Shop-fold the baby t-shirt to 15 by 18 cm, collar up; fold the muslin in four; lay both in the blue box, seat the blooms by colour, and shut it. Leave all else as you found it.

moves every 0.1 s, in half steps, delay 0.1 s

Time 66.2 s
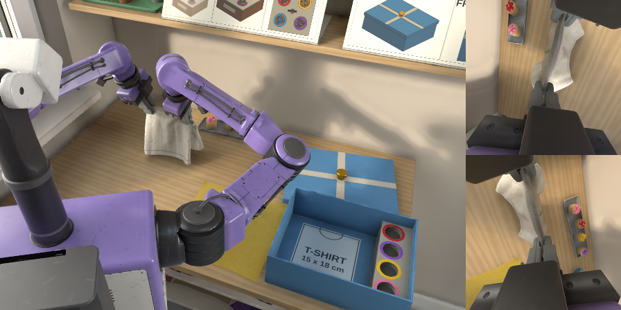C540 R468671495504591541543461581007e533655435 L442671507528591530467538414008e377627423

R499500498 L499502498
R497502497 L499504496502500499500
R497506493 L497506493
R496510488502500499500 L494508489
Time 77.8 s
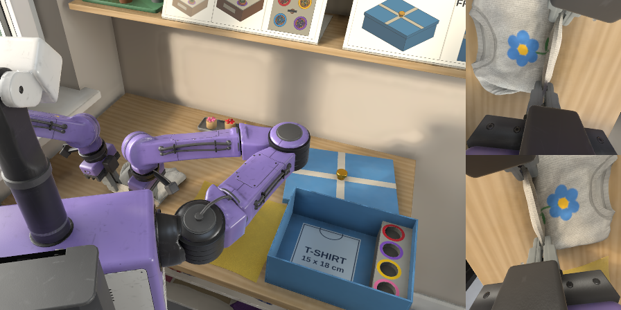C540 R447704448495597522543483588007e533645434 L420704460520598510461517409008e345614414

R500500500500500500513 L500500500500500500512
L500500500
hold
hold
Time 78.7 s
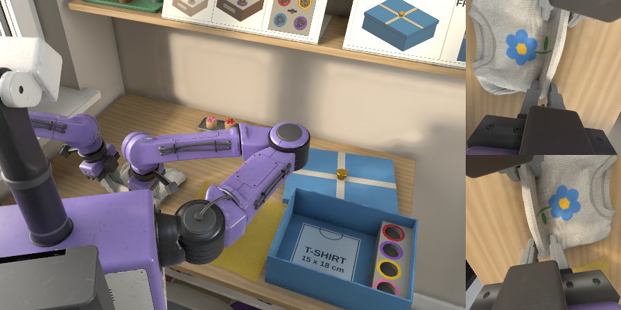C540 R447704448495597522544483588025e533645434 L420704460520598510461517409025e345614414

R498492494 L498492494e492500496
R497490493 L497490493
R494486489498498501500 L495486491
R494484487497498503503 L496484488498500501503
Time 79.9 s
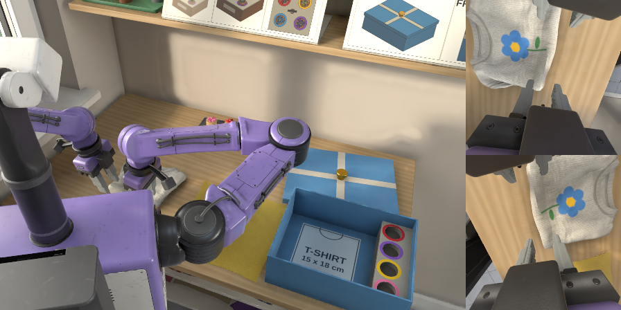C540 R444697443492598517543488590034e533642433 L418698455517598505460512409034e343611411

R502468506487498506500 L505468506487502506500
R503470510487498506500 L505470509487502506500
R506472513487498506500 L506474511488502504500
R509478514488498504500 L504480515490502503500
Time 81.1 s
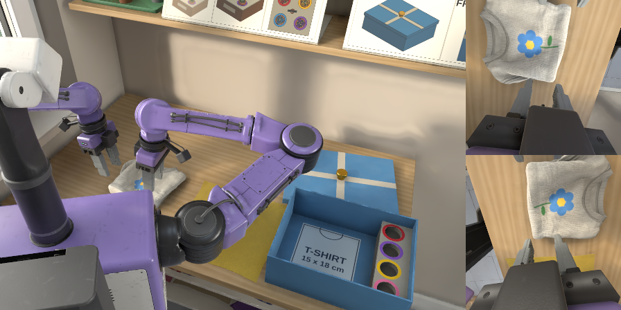C540 R451689450487599502525502597039e539643428 L418690465515599493458500409039e349615416

R538496531501452494500 L496498555498500494500e509532521
R538496531501450494500 L496498555498500494500e510534522
R538496531503450495500 L494498556498500494500
R536496532503450495500 L494498553498500494500
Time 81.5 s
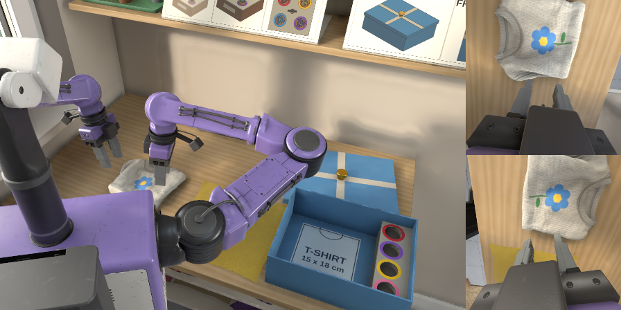C540 R456688454489599499504501600039e540644427 L418690472518598492458500409039e350619418

R532498533503452495500e506516498 L495498551498500494500
R528498531502454496500 L496498549498500494500
R524500532502456496500 L495500545498500494500
R521500532502456496500 L497500541
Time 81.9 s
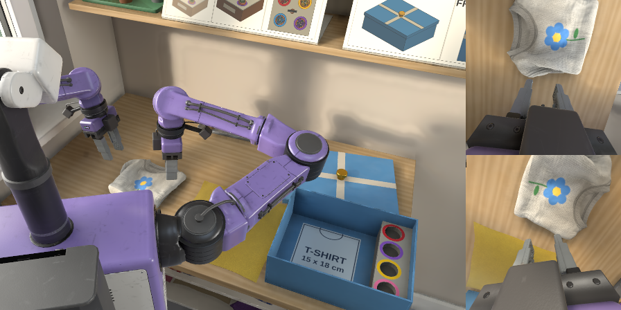C540 R461688459492600498476500597039e541646426 L417689481521597490458500409039e353624422

R518502535503456495500 L496500534499500496500
R516502536503454495500 L497498528
R515504537505452496500 L498500520
R514506540505450496500 L499500514
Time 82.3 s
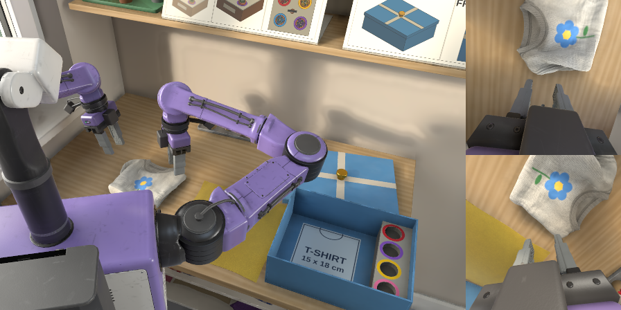C540 R464688464495600498455500589039e540647427 L417689486523597489458500409039e356627424

R516508541503448497500
R513508541503448497500 L500500503499498498500
R513508541503448497500
R512508540503450497500e490518513
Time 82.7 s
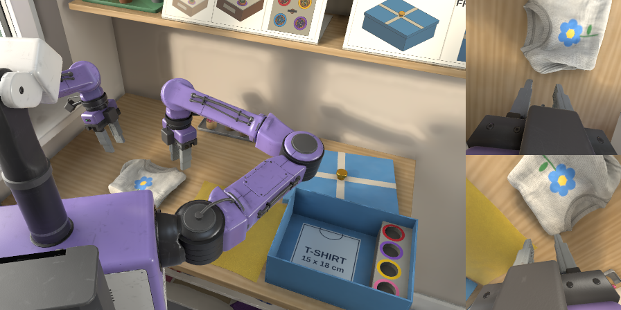C540 R466689470497600498435499576039e539648428 L417689487523597489458500409039e357628424

R512508540503452497500 L500500500500500500500
R510508538503456497500
R509508534503458497500 L500500500
R507508531503462497500
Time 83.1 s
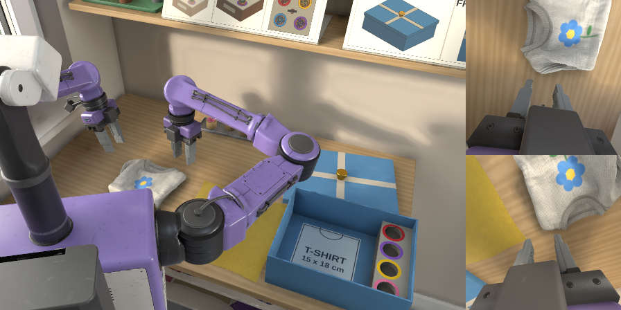C540 R468691476498600499417499555039e537650431 L417689487523597489459500409039e357627424

R506506526503468497500
R506506521502474499500
R504504515502482499500
R503502510502488499500
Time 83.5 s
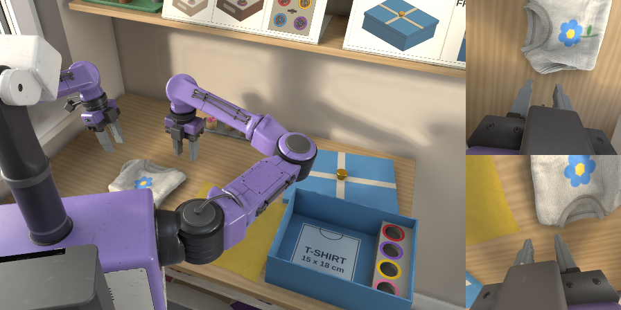C540 R469692480500600500409500541039e536651432 L417689487523597489458500409039e357627424

hold
hold
hold
hold
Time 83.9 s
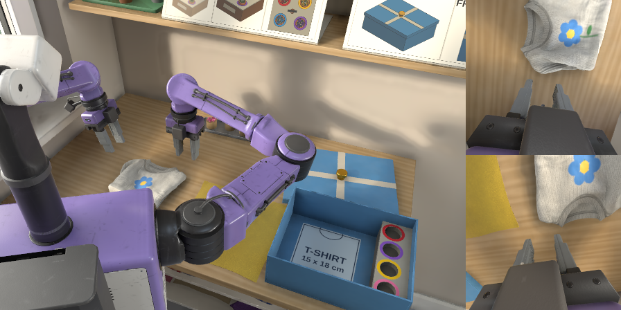C540 R469692481500600500407500537039e536651432 L417689487523597489458500409039e357627424

hold
R496500501 L497500500 B500500498
R494500502500498500500 L494500499 B499500496
R491500505 L491500502500498500500 B499500492
R489498506 L488500502 B498500488
R486498509500498500500 L484498503500496500500 B498500485
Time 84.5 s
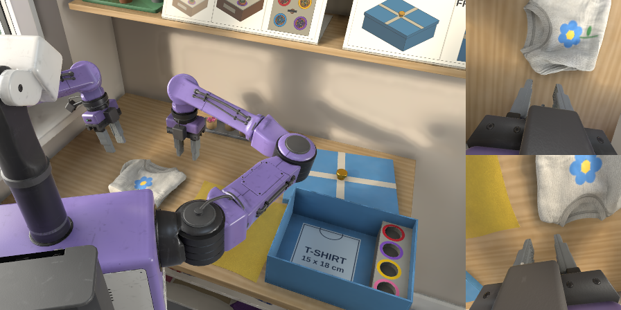C540 R471692481500600500407500538039e536651431 L418689487523597489457500410039e357627425

R480500511500496500500 L480500504500496500500 B498500483
R473500514500494500500 L473498504500494500500 B498500481
R465500518500492500500 L464500506500492500500e472504494 B497500479
R461500521500492500500 L458500506500492500500 B496500477
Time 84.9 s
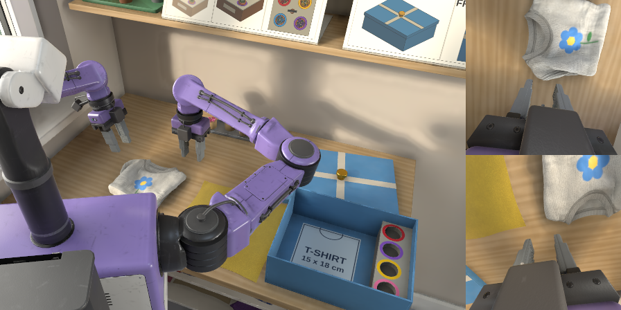C540 R474692480500600500409500540039e538651427 L422689487523597488455500411039e359627427

R455498521500490500500 L451500503500490500500 B496500476
R450498525500490500500 L448498503500490500500 B497500475
R446500526500488500500 L443498505500488500500 B497500475
R445500527500488500500 L443500505500488500500 B497500475
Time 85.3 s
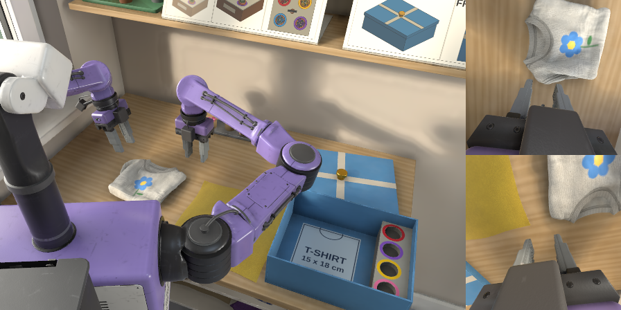C540 R476692479500600500409500542039e537651423 L424689487523597488454500411039e359627430

R442500527501488502500 L440500505500488500500 B496500477
R442498527501488502500e452506536 L438500504500488500500 B497500478
R442500527501488502500 L438500504500488500500 B497500480
R445500524500488500500 L441500504500488500500 B498500481
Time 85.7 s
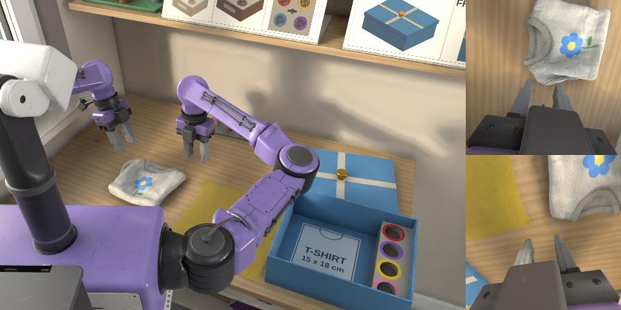C540 R476691479500600500409500542039e536651421 L424689487523597488453500412039e357626431

R449502523500488500500 L446500503500488500500 B498500484
R452500521500490500500 L450500502500490500500 B498500487
R457500517500490500500 L454500501500492500500 B498500490
R460500514500492500500 L462500500500492500500 B499500493
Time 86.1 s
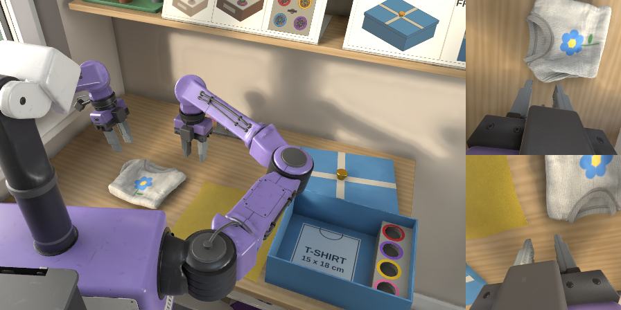C540 R474692480500600499408500540039e532651421 L422689487523597488455500411039e354624431

R468500511 L466500499
R475500510501494502500 L473500499500494500500
R479500506 L477500498
R484498505 L483498498500496500500
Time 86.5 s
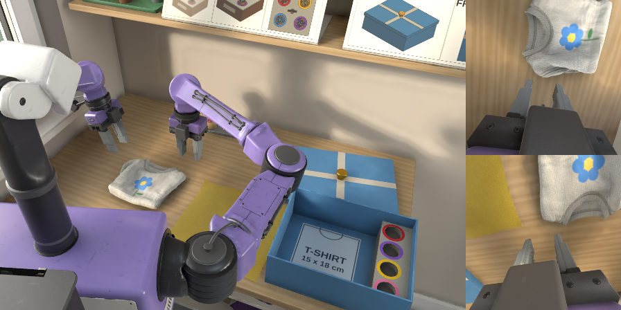C540 R471692481500600500407500538039e529651422 L418689487524597489457500410039e351623431

hold
hold
hold
hold
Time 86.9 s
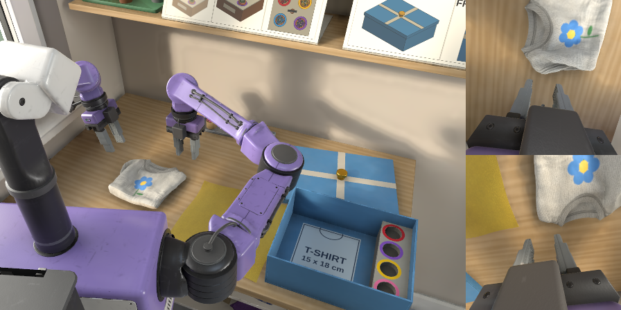C540 R469692481499600500407499537039e528651423 L417689487524597489459500409039e350623430

R500500500500502500500
R499500498500504500500
R499502498500508500500 L502502499
R500502497500510500500 L503502500500500500503
R499502496500516500500 L504504499
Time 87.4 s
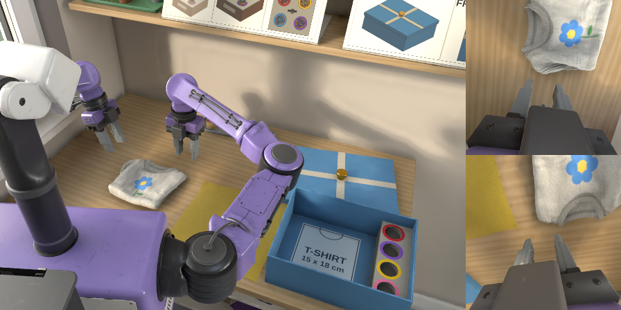C540 R469692481499600500408499540039e528651423 L417689487524597489459500409042e350623430

R499502496500520500503 L504504499501500502500
R498504494500524500500 L504504499
R498504494500528500500 L504506499501498502500
R498504494498532501500 L506506501
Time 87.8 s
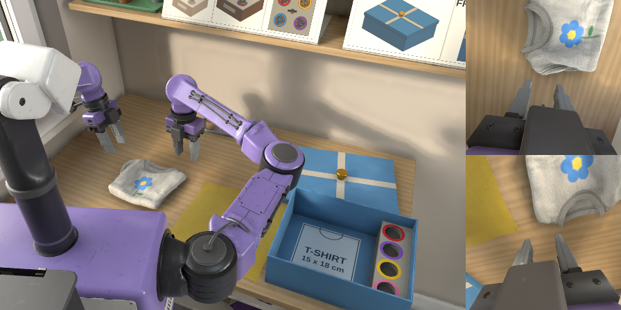C540 R469692481499600500413499550042e528650422 L417690487523597490459500409042e350623430

R497504493498534501500 L507506499501498502500
R497506493498538501500e506496495 L507508499
R495508491500540500500e506496495 L507508499500498503503
R497508493500542500500e506496495 L509508498500498503500
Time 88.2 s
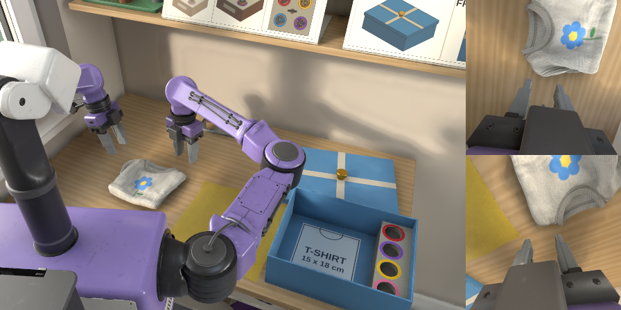C540 R468693479499600500424499565042e529649422 L418691487523597490459500409045e351623431

R497506493501544502503e506492495 L509508498
R497506493498546501500e508492494 L509508498503498503500
R497508490498548501500e508492494 L509510498
R494508489498548501500e505490496 L510510500503498503500
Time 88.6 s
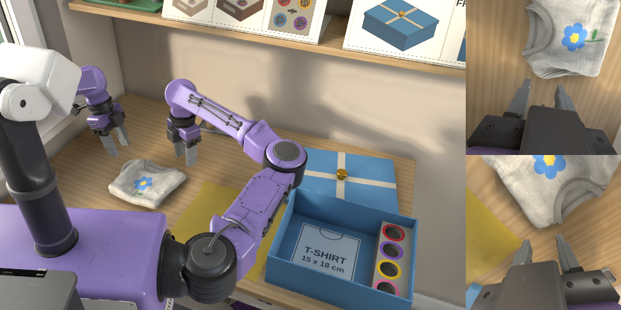C540 R468694479498600500439499579045e530648421 L420692487521597491460500408045e352624431

R496508488500550500500e505490496 L510510500501498502503
R495508491500550500500e505492496 L510510500500498503500
R495508491500550500500 L510510500500498503503
R495508491498550501500 L509510498
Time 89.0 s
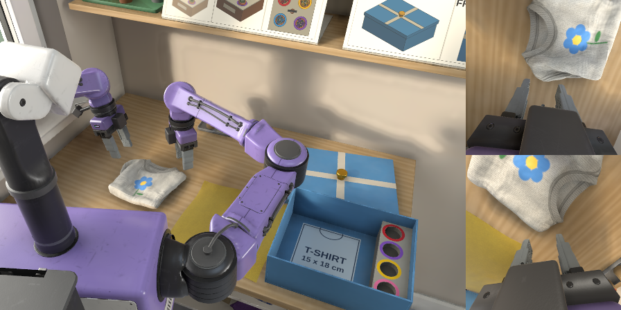C540 R467696477498600500464499593045e530646421 L421694487520598492461500408050e354623431

R497508490498550501503 L509510498503498503500
R497508490500548503500 L509510498
R497508490500548503500 L509510498
R495506491501546502500e505494496 L510508500501498502500
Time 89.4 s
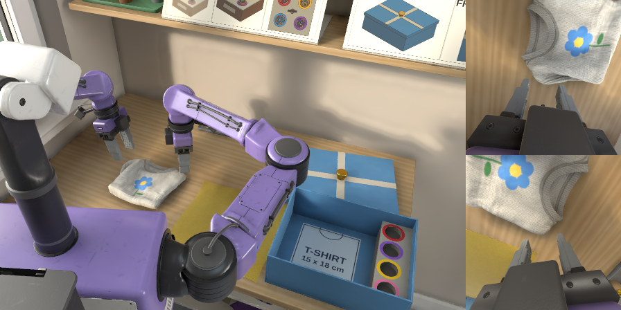C540 R467697476497600500485499599048e531645420 L422695487519598492462500408050e355623432

R495506491498544501500e503496497 L509508498500498503503
R495506491498542501500 L507508499
R497506493498538501500 L507508499
R497506493500536500500 L507508499501500502500
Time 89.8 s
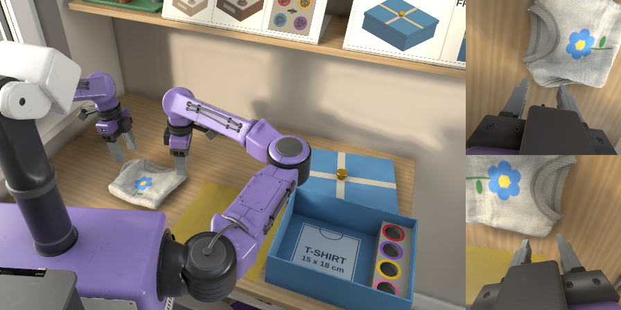C540 R466698474497600501511500599048e532644419 L424697487518598493463500407053e357623432

R497506493500534500500 L507506499501500502500
R498506494500530500500 L507506499501498502500
R498504494500528500503 L504506499501498502500
R499504496500522500500 L504504499
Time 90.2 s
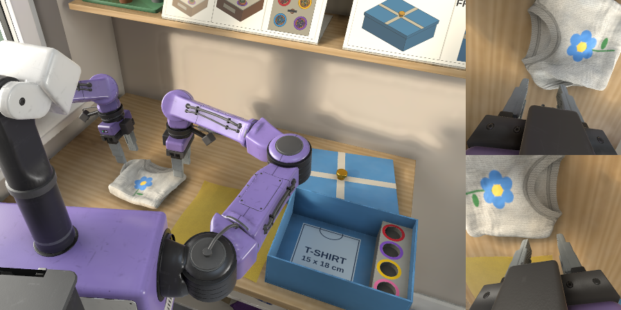C540 R466699473497600501527500596051e532642419 L425698487517598493463500407053e358623432

R499502496500518500500 L504504499
R497502497500514500500
hold
R499502498500506500500
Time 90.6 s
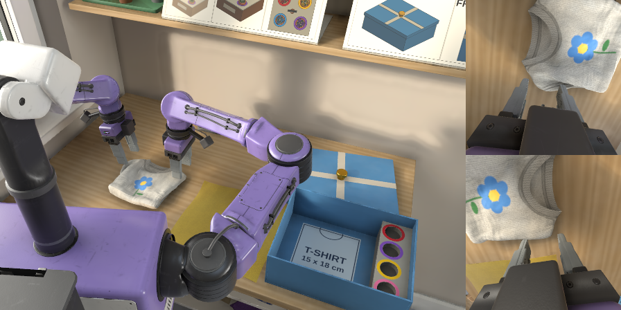C540 R465699473497600502535500594051e532641419 L425698486517598494464500407053e359623432

hold
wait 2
L500502500
R500504500 L500504500
R500508500 L500508500
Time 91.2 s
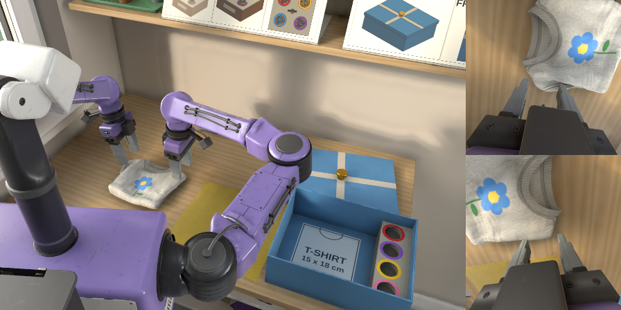C540 R465699473497600502536500593051e532641419 L425699486517598494464500407053e359624432

R500512500e501512502 L499510498
R502516499e503514500 L499514498
R500520497e501516502 L499516498
R500522497e501514502 L499518498
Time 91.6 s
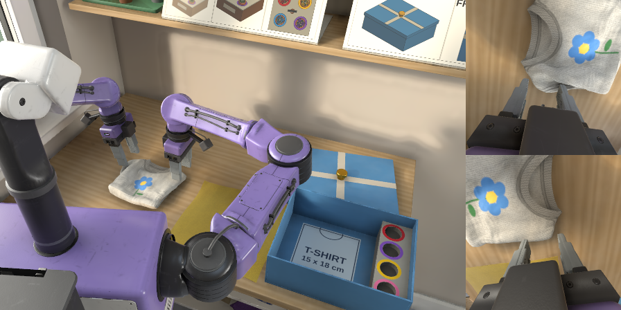C540 R465702473497600502536500593051e532643419 L425700486517598494464500407053e358624433

R500524497 L500518500
R502524499 L500520497
R500524497 L500520497
R499522498 L500518497
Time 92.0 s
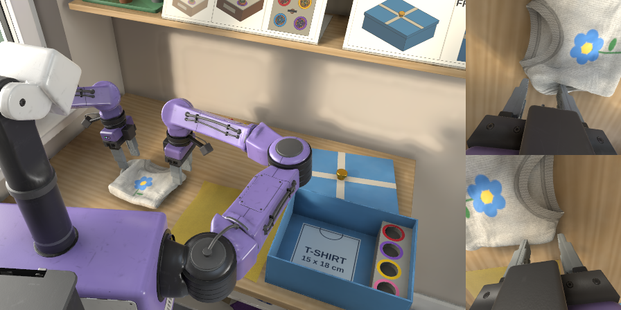C540 R465705472497600502536500593051e532645419 L425703486517598494464500407053e358625433

R499520498 L499516498
R500516500 L500512500
R500512500500500500497 L500510500
L500506500
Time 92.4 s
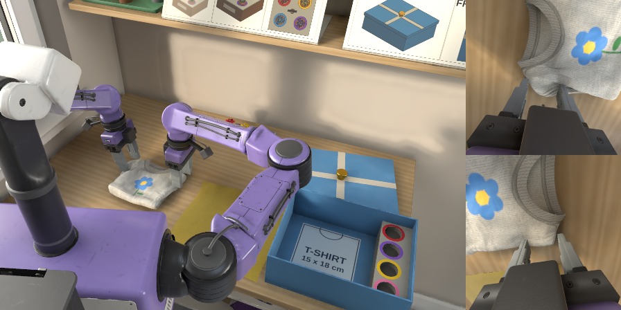C540 R465708472497600502536500593048e532646419 L425705486517598494464500407053e359626434

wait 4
R500504500500500500503
hold
hold
hold
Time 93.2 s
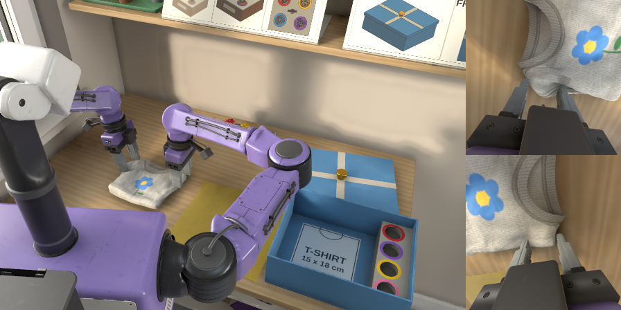C540 R465708472497600501536500593048e532646419 L425706486517598494464500407053e359626434

R502502499500500500503 L500502500500500500497
hold
L500504500
R500504500500500500497
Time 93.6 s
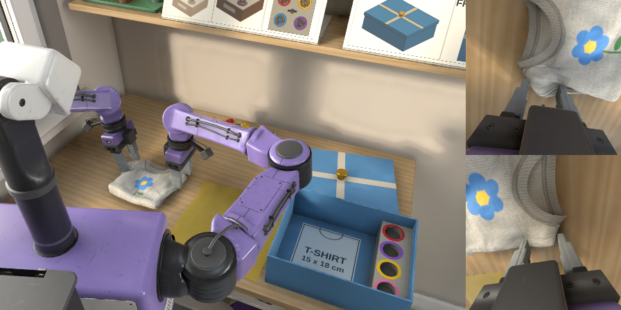C540 R465708472496600501536500593051e533646419 L425706486517598494464500407050e359626434

hold
hold
L500500500501500502503
hold
hold
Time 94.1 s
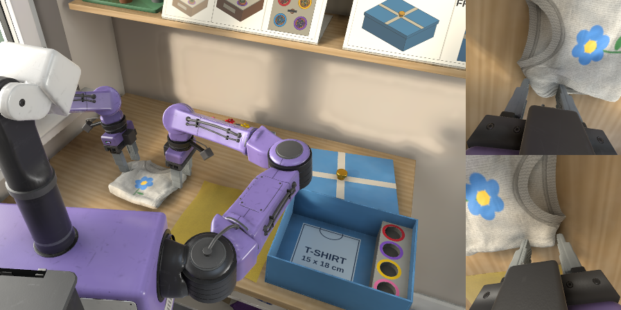C540 R465708472496600501536500593048e533646419 L425706486516598494464500407053e359626434

R500502500500500497503 L500500500500500500497
hold
hold
hold
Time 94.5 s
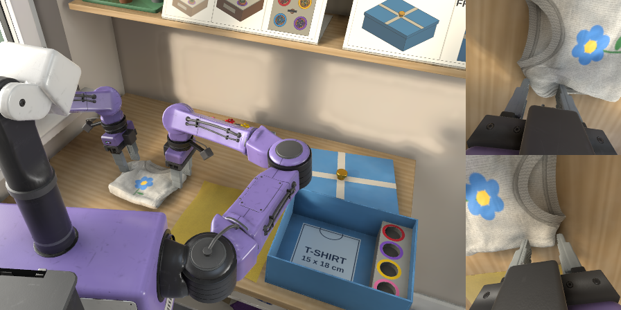C540 R465708472497600501536500593048e532646419 L425706486516598494464500407050e359626434

R502504499500500500496 L500500500500500500495
R499504496500500500490 L499502496500500500490
R498504494 L498500494
R498502494500500500494 L498500494500500500496
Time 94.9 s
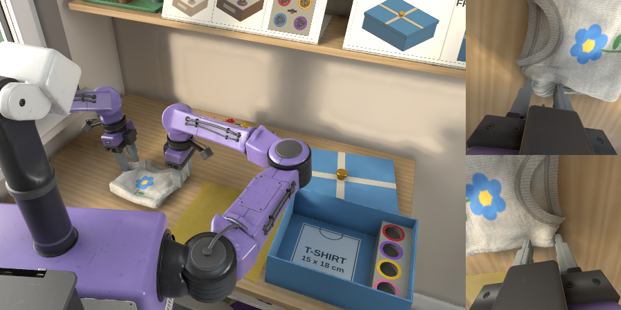C540 R465708472497600501536500593041e532646419 L425706486516598494464500407040e358626433

R497502493 L498500494
R498502494500500500496 L498500494500500500495
R498504491 L498502494
R499504493500500500495 L497500493500500500495
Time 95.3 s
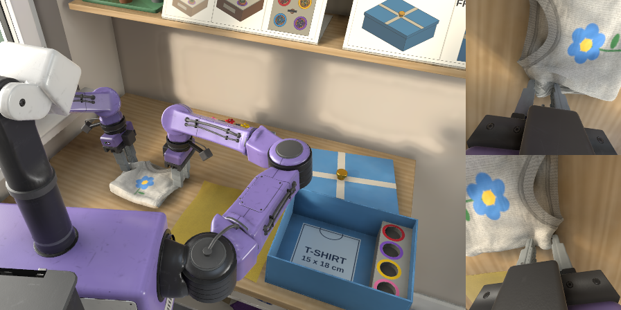C540 R465708471497600501536500593031e533645419 L425706485516598494464500407031e358626433

R498502491 L497500493
R498502494500500500496 L497500493500500500496
R497502493 L498500494
R497504493500502500495 L498500494500500500495
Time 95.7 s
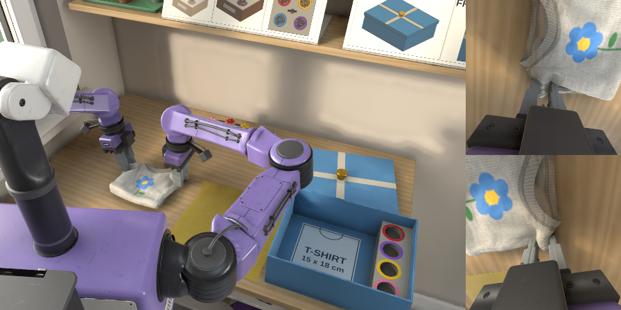C540 R464708470496600501536500593022e533645419 L424706484516598494464500407022e357625433

R498504491 L497500493
R498502491500502500495 L497500493500500500496
R499502493 L497500493
R499502493499500498497 L498500494498500501496
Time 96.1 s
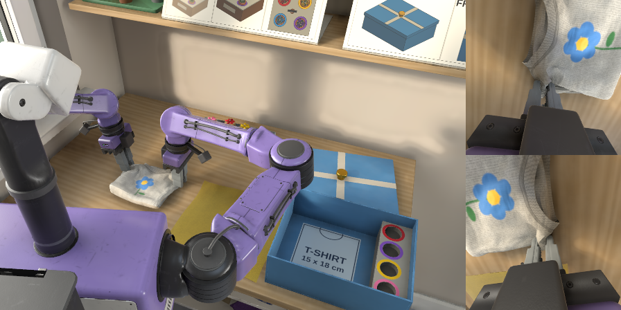C540 R464708469496600501537500593012e533645418 L424706483516598494464501407013e356625432

R498504494 L498502494
R497504493499498498497 L499502493
R498504494 L498502494500500500500
R499504496500500500503e504510499
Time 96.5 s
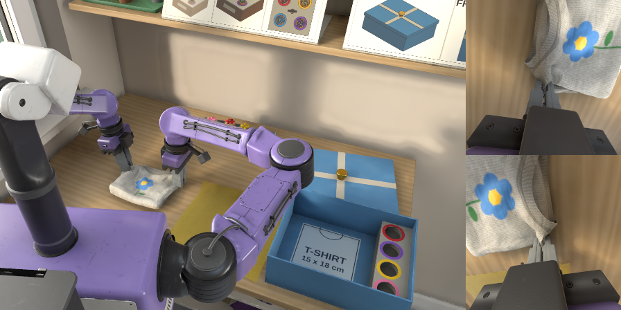C540 R464708468496600501536500593006e533645418 L424706482516599494464500407009e356624432

hold
hold
hold
hold
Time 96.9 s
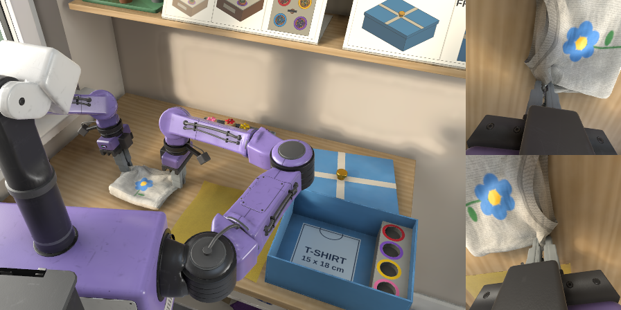C540 R463708468496600501537500593008e534646418 L423706481516598494464500407009e355624432

R500500500500500500500 L500500500
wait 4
R500498500500500500491 L500498500500500500495
R500496500 L500496500500500500495
R500490500 L500490500
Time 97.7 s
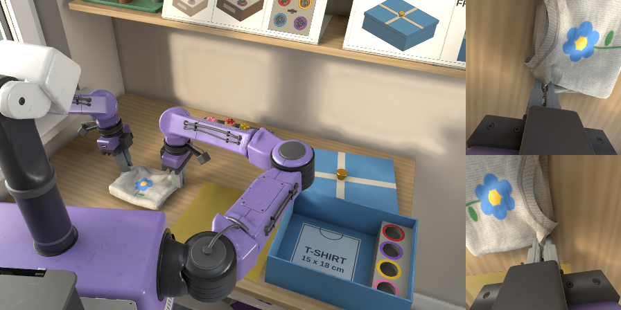C540 R463708467496600501537500593005e534646418 L423706481516598494464500407005e355623432

R500484500 L500486500
R500478500 L500482500
R500474500 L500478500
R500472500 L500476500
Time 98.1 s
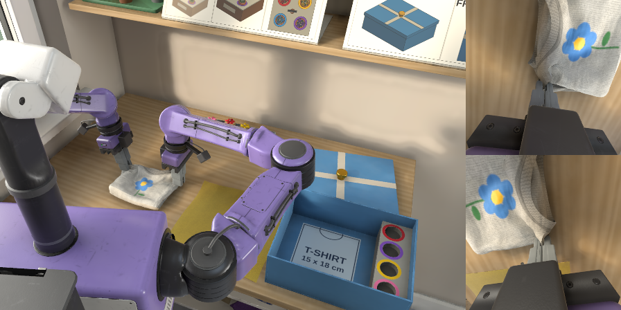C540 R463706468496600501537500593005e534645418 L423705481516598494464500407005e355623432

R500472500 L500476500
R500472500 L500476500
R500476500 L500478500
R500480500 L500482500
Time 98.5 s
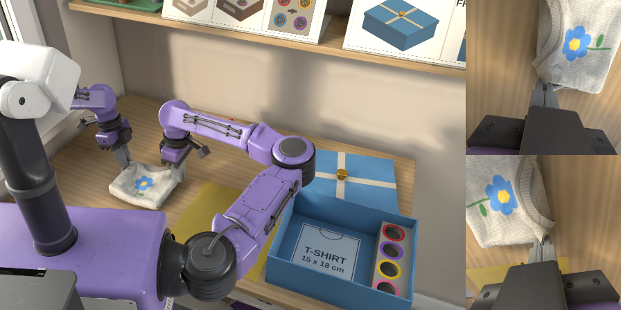C540 R463702467496600501537500593005e534642418 L423701481516598494464500407005e355621431

R500486500 L500488500
L500492500
R500494500
hold
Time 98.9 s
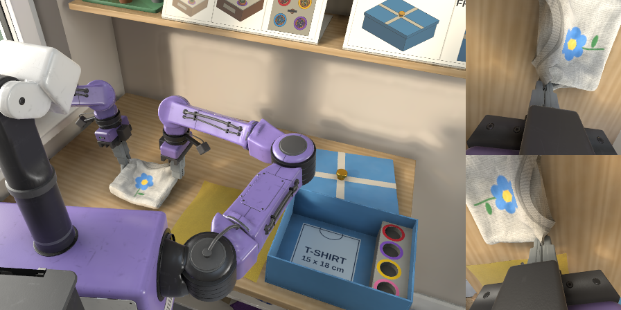C540 R463699468496600501537500593005e534641417 L423699481516598494464500407005e355620430

R500498500
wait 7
R501500502 L501500502
R503500503 L501502504
R505502509 L503502510
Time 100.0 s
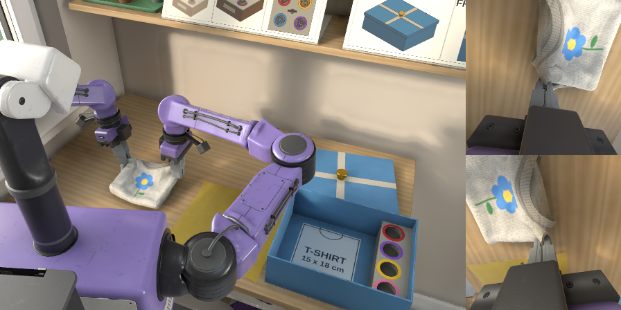C540 R463699468496600501536500593005e534641417 L423699481516598494464500407005e355620430

R506502513 L506504513
R508504519 L508504519
R509504524e495514507 L509506524
R510506528e493514508 L510508528
